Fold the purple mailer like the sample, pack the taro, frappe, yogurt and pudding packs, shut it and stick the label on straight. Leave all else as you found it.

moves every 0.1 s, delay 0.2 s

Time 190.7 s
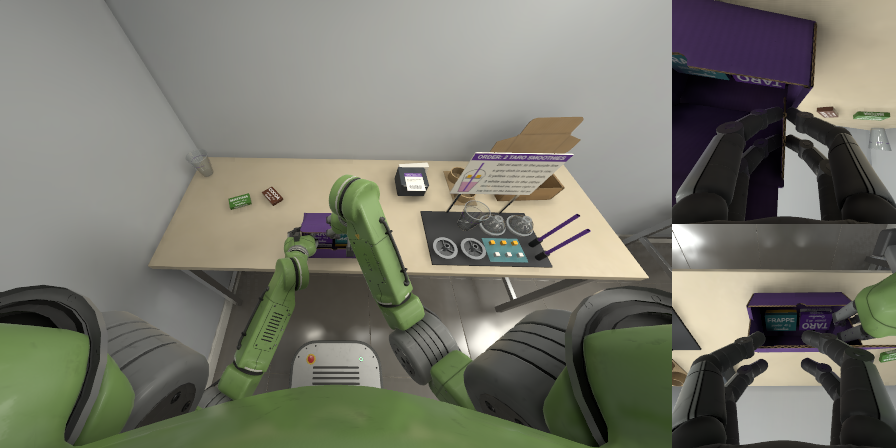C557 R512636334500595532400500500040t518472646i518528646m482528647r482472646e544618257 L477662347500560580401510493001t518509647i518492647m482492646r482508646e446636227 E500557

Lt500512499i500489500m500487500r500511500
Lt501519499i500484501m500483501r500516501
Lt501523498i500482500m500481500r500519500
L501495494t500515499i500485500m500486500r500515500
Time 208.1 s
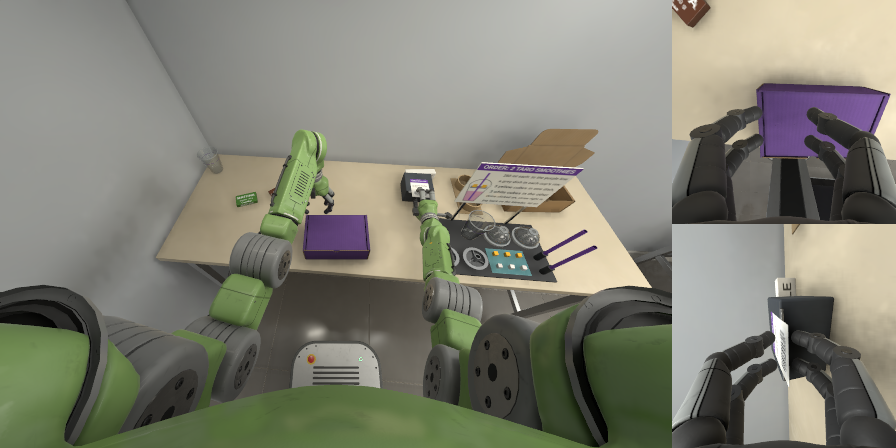C557 R593676400512526596497597474017t519483646i518516647m482516647r482484646e564621276 L487654368500600500600500500050t519533647i518467647m482467646r482533646e467600294 E500557

Rt500505500i500494500m500494500r500505500
Rt500505500i500494500m500494500r500505500
Rt500505500i500495500m500495500r500505500
Rt500503500i500498499m500498499r500503500
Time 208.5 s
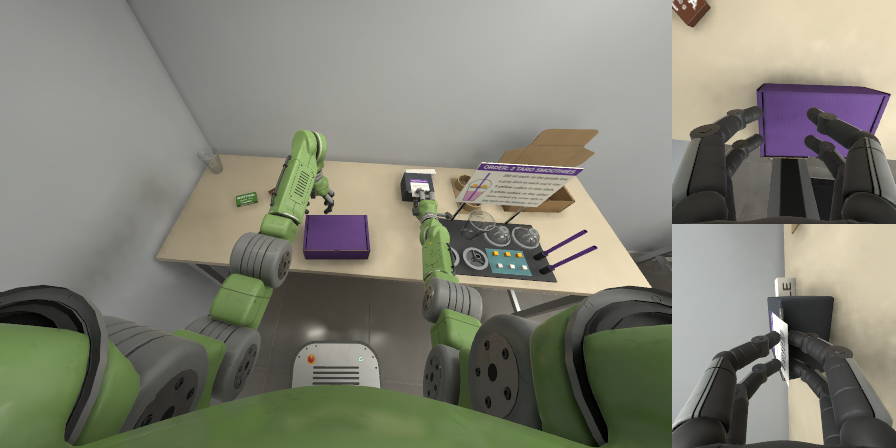C557 R593676400512526596497597474003t519490647i518509647m482509647r482490647e564621276 L487654368500600500600500500050t519533647i518467647m482467646r482533646e467600294 E500557

Rt500505498i500491496m500492496r500508497
Rt500509494i500484491m500484491r500514492
Rt500513492i500479488m500479488r500519489
Ri500481490m500481490
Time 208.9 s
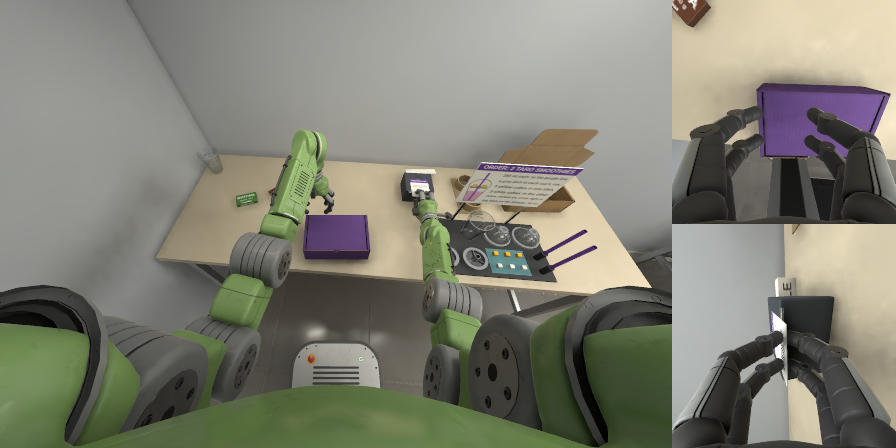C557 R593676400512526596497597474000t519493647i518506647m482507647r482492647e564621276 L487654368500600500600500500050t519533647i518467647m482467646r482533646e467600294 E500557

Rt500512494m500482491
hold
hold
R499494494 Lt500494500i500506500m500505500r500495500
R498488491e496499488 Lt500489500i500512500m500511500r500489500
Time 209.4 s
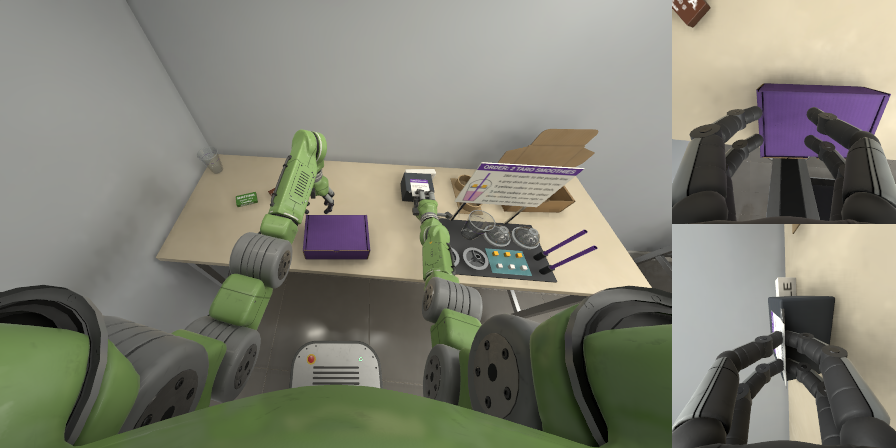C557 R593676400512526596497597474000t519493646i518504646m482505646r482493646e564621276 L487654368500600500600500500050t519533647i518467647m482467646r482533646e467600294 E500557

R498481487 Lt500488500i500513500m500512500r500488500
R498477486 Lt500495500i500506500m500510500r500489500
R497472488 Lt500496500i500504500m500505500r500495500
R495470491 Lt500497499i500504498m500502499r500498499
